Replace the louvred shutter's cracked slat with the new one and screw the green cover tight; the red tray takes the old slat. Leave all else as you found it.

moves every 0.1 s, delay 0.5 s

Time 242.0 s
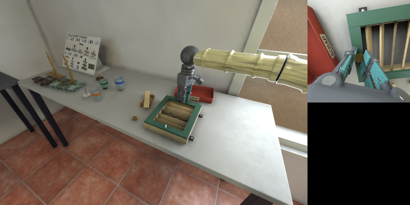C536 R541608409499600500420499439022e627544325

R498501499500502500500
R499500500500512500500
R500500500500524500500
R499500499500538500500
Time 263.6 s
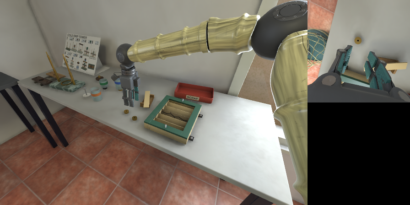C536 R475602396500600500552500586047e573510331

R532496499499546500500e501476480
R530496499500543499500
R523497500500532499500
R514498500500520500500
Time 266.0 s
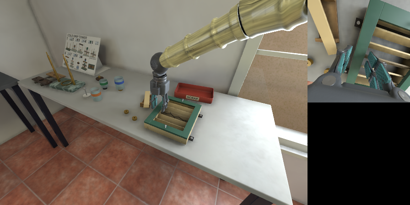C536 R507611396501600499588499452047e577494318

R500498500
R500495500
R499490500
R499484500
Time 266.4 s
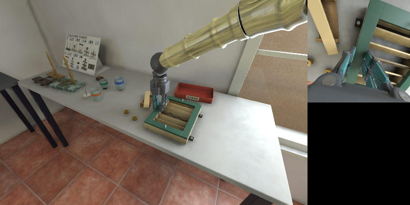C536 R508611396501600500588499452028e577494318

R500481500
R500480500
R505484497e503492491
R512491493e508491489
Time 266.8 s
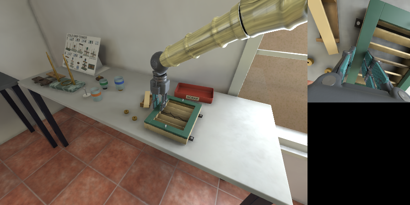C536 R508610396500600499588499452028e578494318

R523496487
R535498481
R543499477
R546499474
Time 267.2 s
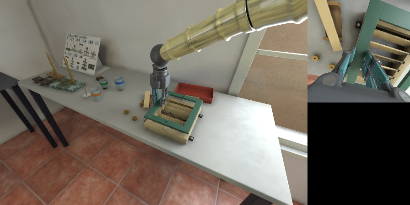C536 R508601395500600500588499452028e579490314

R546500474
R546500475e533492472
R546500475
R546499474
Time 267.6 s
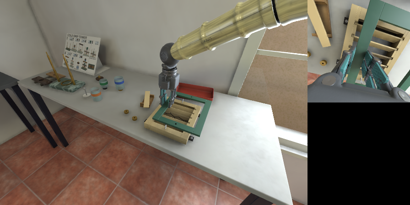C536 R522600388500600500587500452028e591486306

R544500475
R540502478
R530509484
R517519491
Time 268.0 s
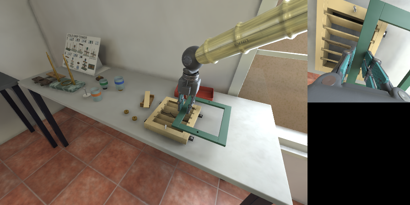C536 R542601377500600500587500452028e607483294

R507528496
R502533499
R500530500
R500523500
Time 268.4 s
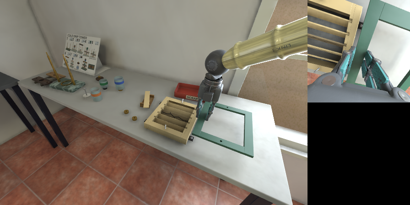C536 R558601368500600500587500452028e618483285

R499513500
R499507499
hold
R500501500
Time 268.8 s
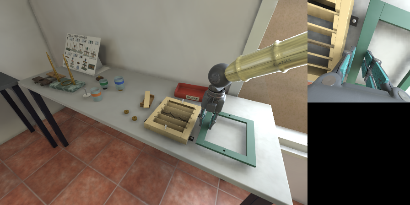C536 R561614366500600499587499452028e620487287

hold
hold
R500500500500500500517
hold
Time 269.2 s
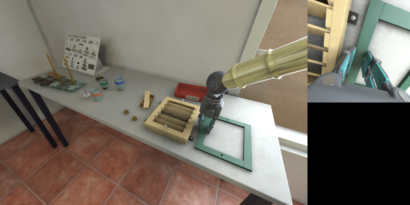C536 R561619366501600499587499452028e619489291

hold
hold
R500499500
R500492500
R499483500
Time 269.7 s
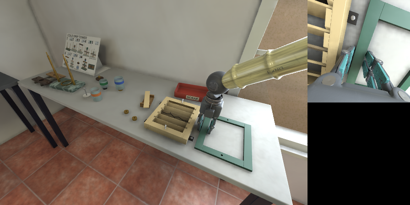C536 R561619366501600499587499452044e619489291

R499472500500499500500
R498465502500497501471e505492483
R494470505499492504500
R490482509498486506500
R486494514497479509500
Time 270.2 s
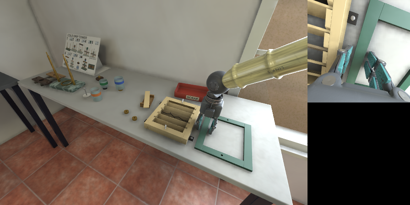C536 R561617366500600499587499451045e620488289

R481501517496473512500
R479504518496470514500
R479504519496470514500
R479504519496470514500
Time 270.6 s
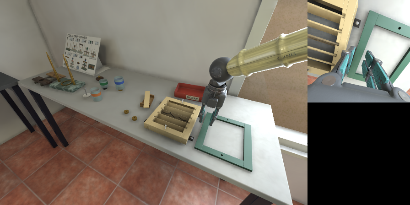C536 R560604368497600499591502459016e625488285

R479503518496470514500
R479504518496470514500
R479504519496469514500
R478504519496469514500
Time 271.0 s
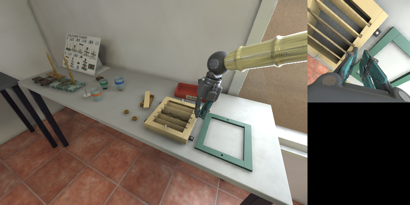C536 R552604374483598490598516492016e632501293

R479504518496470514500
R481503516497473512500
R484503513497477510500
R488502509498484507500
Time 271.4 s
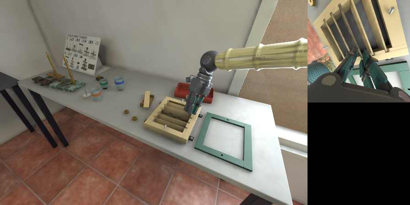C536 R543605382472592474587536534016e633518307

R493501506499490505500
hold
R499500500500499500500
hold
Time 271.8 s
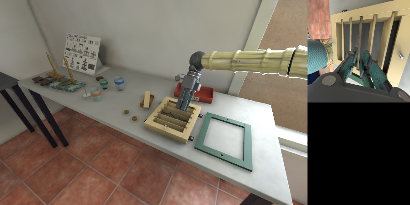C536 R535607390470584455555554564016e625533322

hold
R499502499
R498505497
R497509494
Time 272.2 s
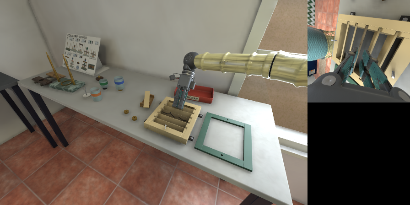C536 R531607393471581448539559571016e620539328

R496511492
R495511491
R495510492
R496510493
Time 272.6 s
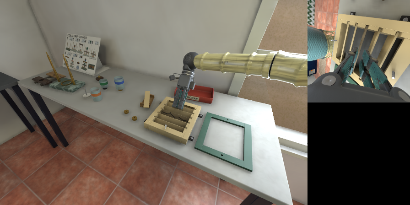C536 R531608392472581448539559571016e620539328

R496509494
R497506496
R498504497
hold
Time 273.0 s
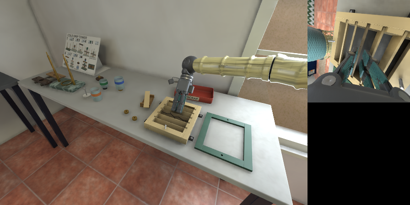C536 R530612389472581448539559571016e621540328

hold
hold
R499500500500500500484
hold
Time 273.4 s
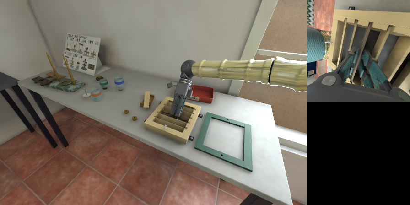C536 R528616387472581448539559571016e621541328

hold
R500499500
R500498501
R501496502
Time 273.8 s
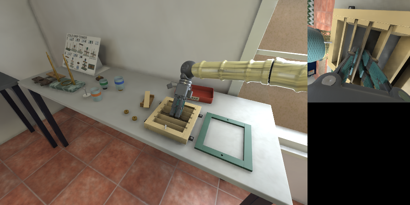C536 R528616386472581448539559571016e622542328

R503492505
R505486508
R505483510
R506482511
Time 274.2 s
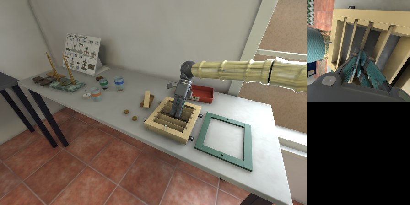C536 R528616387472581448539559571005e621542328

R506483512
R507484512502500499500
R510484516507499497500
R515481523514498494500
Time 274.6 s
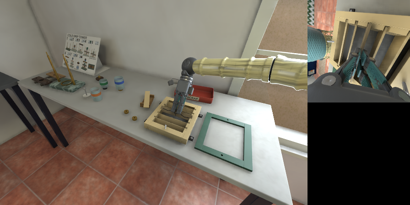C536 R530612389471581448539559571005e621540328

R520480530520498491500e496470489
R524482535524498488500
R525485538526498488500
R526489540527497488500
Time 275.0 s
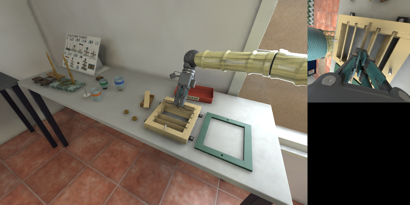C536 R533604396473583452540555573005e619537327

R526493540528497487500
R526497540528497487500
R525502539528497488500
R526508540527497488500
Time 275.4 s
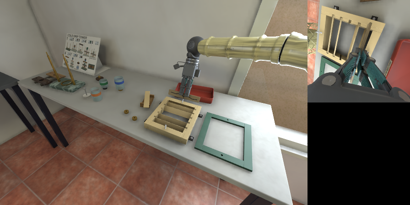C536 R543596410488597481543522587005e618525323

R525512539527498488500
R524516537526498488500
R520516530522497490500
R513513521516498493500
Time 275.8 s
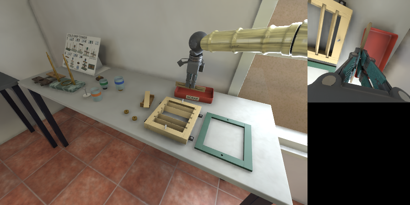C536 R553595426504599515540484590005e618519319

R506508511509499496500
R502503504
hold
hold
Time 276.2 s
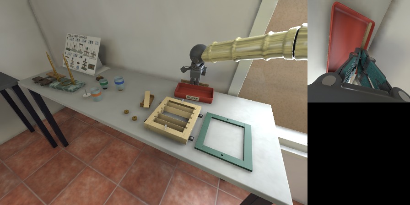C536 R564600442520584550531446578005e617516317

hold
R499504500
R499508500
R500516500501500500500
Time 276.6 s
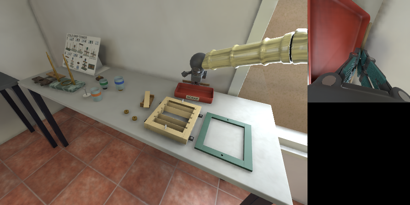C536 R567603446523577560527436572005e617516318

R500521500
R500522499
R499519499
R499514499
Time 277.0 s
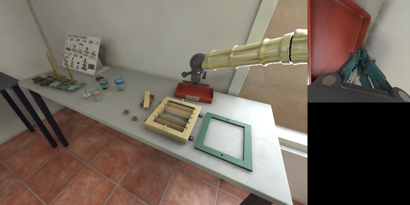C536 R567604446523577560527436572005e616516318

R500510500
R500506500
R500503500
hold
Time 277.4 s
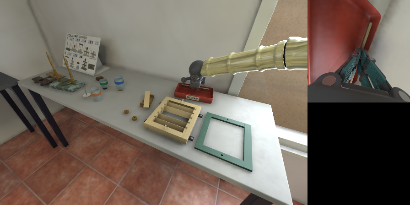C536 R567613446523576560527436572005e616519320

hold
R500500500500500500513
hold
hold
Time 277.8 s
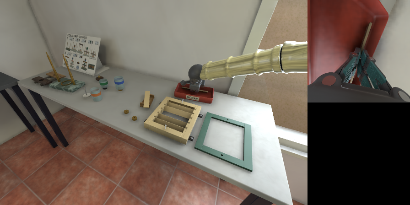C536 R567617446523576560527435572005e616521322

hold
R499499499
R499497498
R499495497
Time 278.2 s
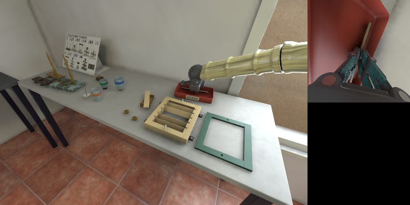C536 R567617446523576560527436572017e616521322

R498492494
R496488491
R496480490
R495473490
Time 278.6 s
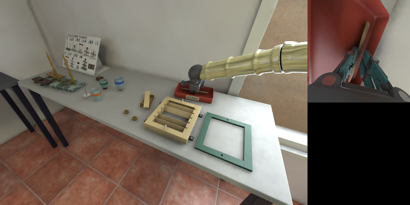C536 R567617446523576560527436572019e616521322

R494470491498501502500
R492472492497502504529
R488482494495504507500
R483492495492507511500
